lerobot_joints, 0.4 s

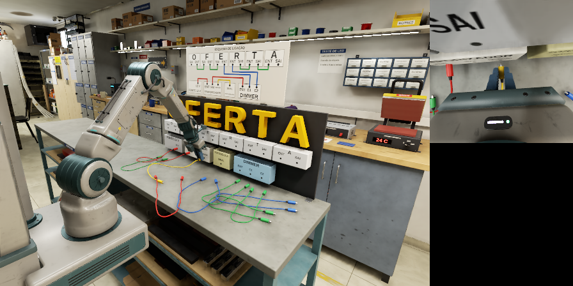R joints -15 40 1 95 -20 22 34, 684 142 915, 43 -1 -90, -2 -100 0, 12. Torso joints 519. Base. Camera -177 -680 1363, 73 61 -29, 65 -76 2
{"j1.pos": -14.5, "j2.pos": 39.8, "j3.pos": 1.0, "j4.pos": 95.0, "j5.pos": -20.4, "j6.pos": 21.9, "j7.pos": 33.8, "grip.pos": 11, "t1.pos": 519.0, "forward.pos": 0.0, "left.pos": 0.0, "turn_left.pos": 0.0}

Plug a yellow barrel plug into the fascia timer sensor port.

{"j1.pos": -13.3, "j2.pos": 42.1, "j3.pos": 2.1, "j4.pos": 90.6, "j5.pos": -19.9, "j6.pos": 23.9, "j7.pos": 32.3, "grip.pos": 0, "t1.pos": 518.9, "forward.pos": 0.0, "left.pos": 0.0, "turn_left.pos": 0.0}
